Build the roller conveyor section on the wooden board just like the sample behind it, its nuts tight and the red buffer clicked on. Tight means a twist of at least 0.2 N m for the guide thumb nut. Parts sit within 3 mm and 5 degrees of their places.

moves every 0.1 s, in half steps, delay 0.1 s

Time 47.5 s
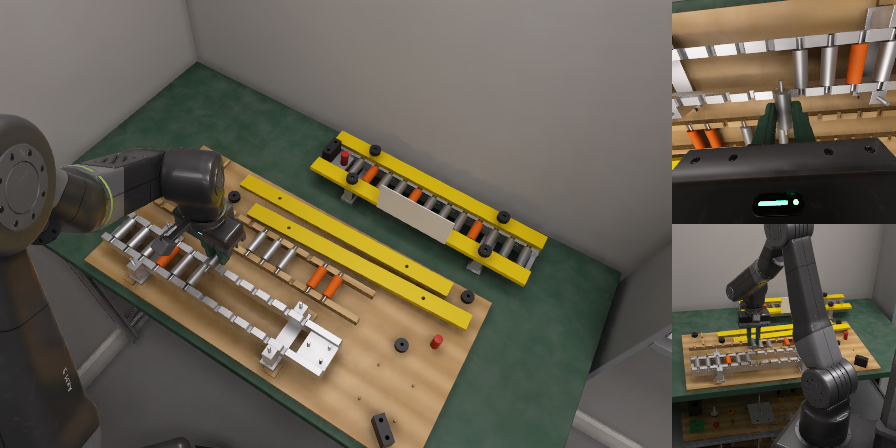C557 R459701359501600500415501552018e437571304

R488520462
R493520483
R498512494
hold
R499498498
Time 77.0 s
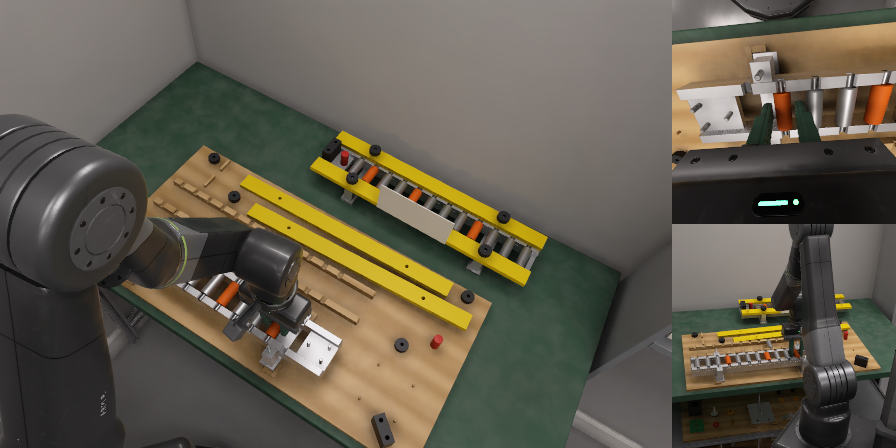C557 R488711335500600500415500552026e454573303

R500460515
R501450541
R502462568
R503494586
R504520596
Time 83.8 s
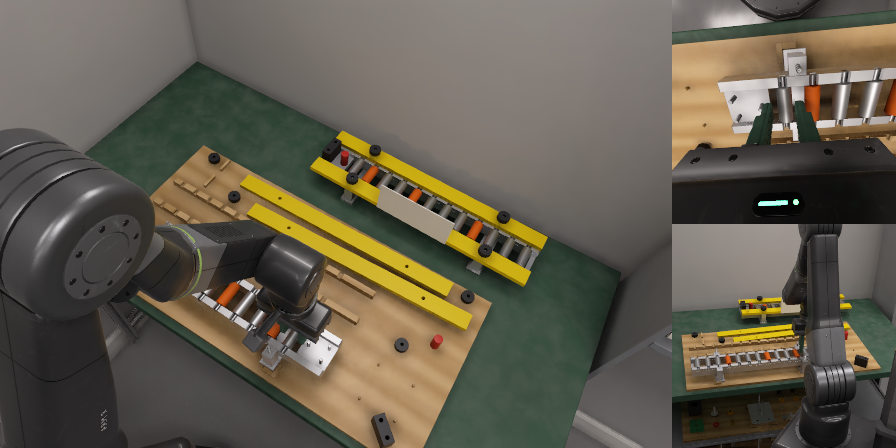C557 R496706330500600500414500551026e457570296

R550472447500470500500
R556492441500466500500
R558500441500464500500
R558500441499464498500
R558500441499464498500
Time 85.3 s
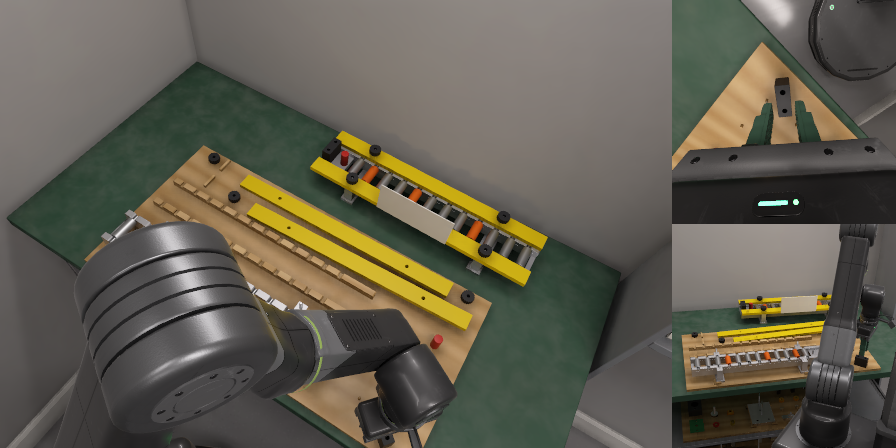C557 R534708293500600501405500469026e481575282

hold
R498498501500500500500
hold
hold
hold
hold
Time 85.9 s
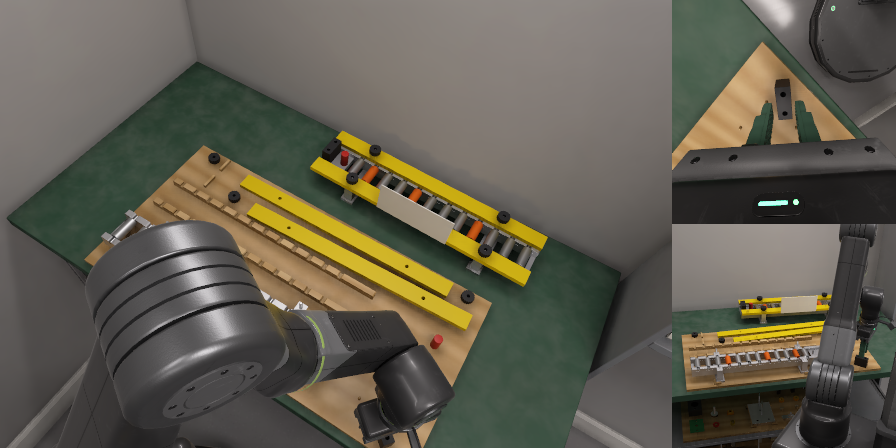C557 R534709293500600500405500469026e481575282

R499500502
hold
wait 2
R498506499
R498516499
R498526501
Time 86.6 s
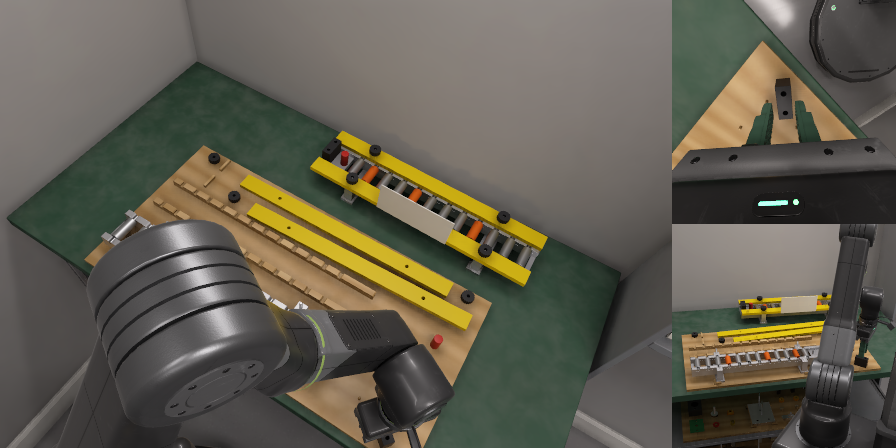C557 R534710293500600500405500469026e482576283

R498532501
R498526501
R498516499
hold
hold
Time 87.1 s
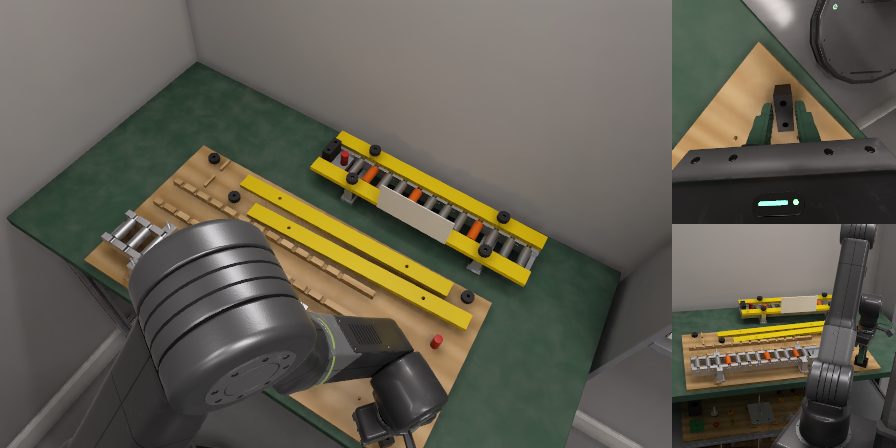C557 R534717293500600500405500469026e486579285

hold
R498500501500500500474
hold
hold
hold
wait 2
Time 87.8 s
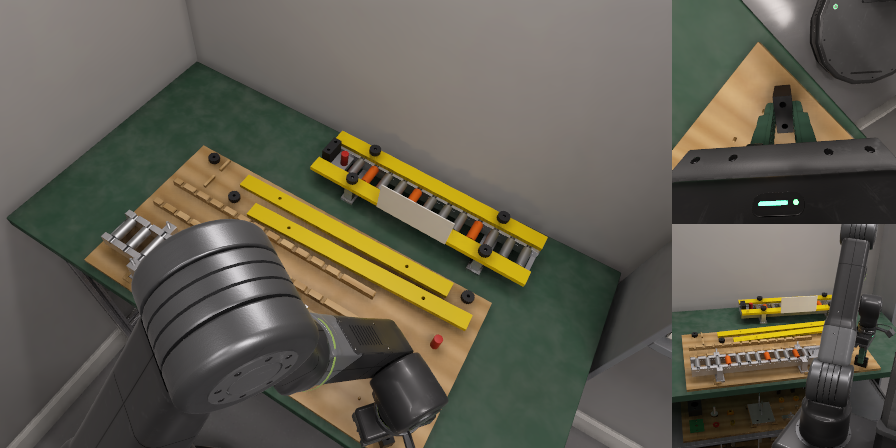C557 R534717293500600500405500469019e486579285

R496490501
R495478504500502500500
R491468511500510500500
R482464519500520500500
R474466528500528500500
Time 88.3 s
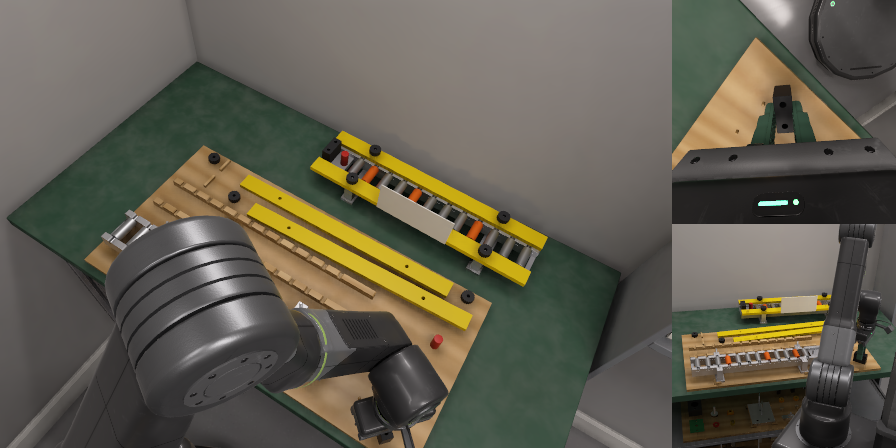C557 R533712295500600500403500474019e483577284

R470470533500534500500
R469474538500534500500
R467478540500534500500
R465480541500534500500
R463480539500534500500
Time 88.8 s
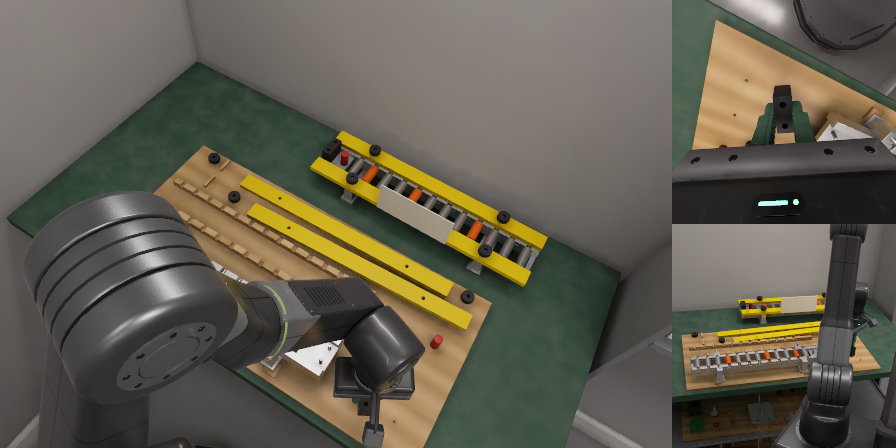C557 R524704306500600500400500508019e471571286

R463480539500534500500
R465482541501534502500
R467484540501534502500
R467486538500532500500
R468490536502528499500
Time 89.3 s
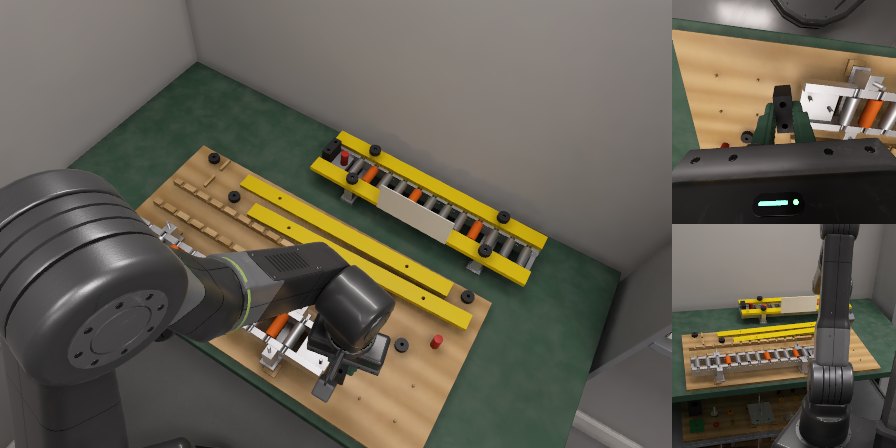C557 R514700317500600500408500539019e463569288

R471496531502524499500
R479502522500518500500
R485508514500510500500
R492508508
R495504504
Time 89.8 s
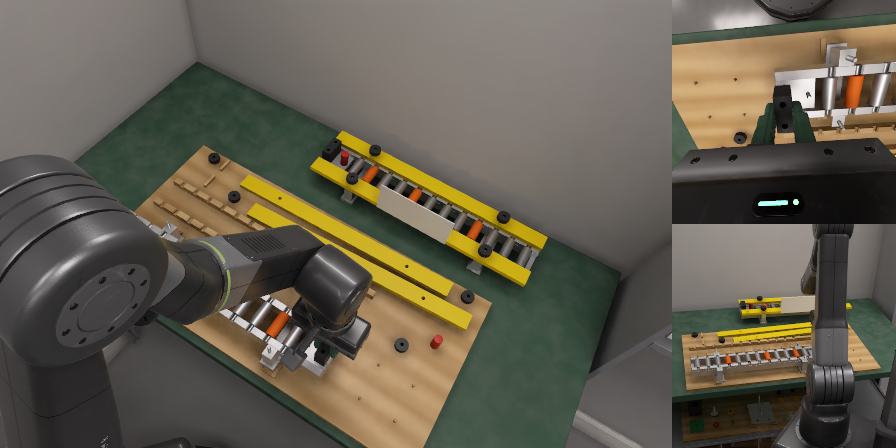C557 R510701322500600500415500552019e461569290

hold
hold
hold
R499502498
R499506498
R499508498
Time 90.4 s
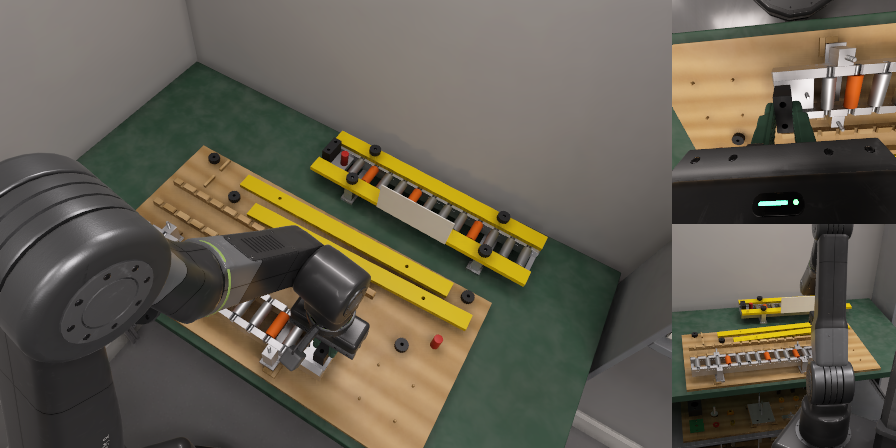C557 R509701322500600500414500552019e461570290

R498508501
R498508501
R498508499
R499508498
R500508500
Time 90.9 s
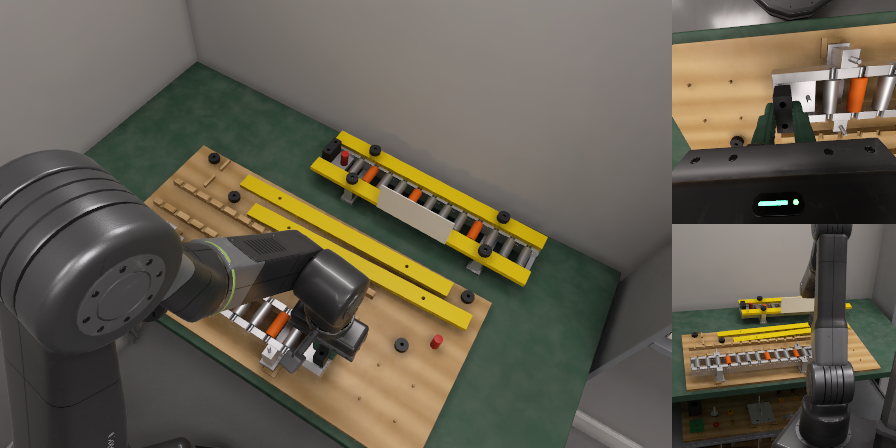C557 R509704322500600500414500552019e463571292

R498508501
R498508499
R498508499
R498508499
hold
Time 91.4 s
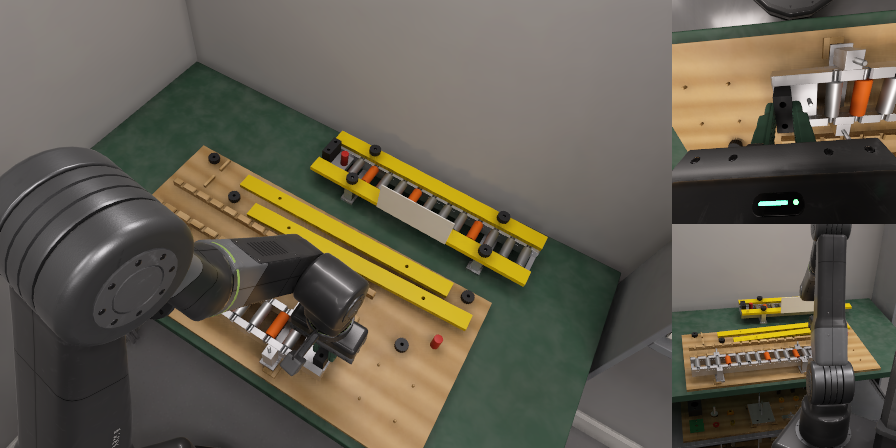C557 R509706322500600500414500552019e464572294

R499502498
hold
hold
R498498501
hold
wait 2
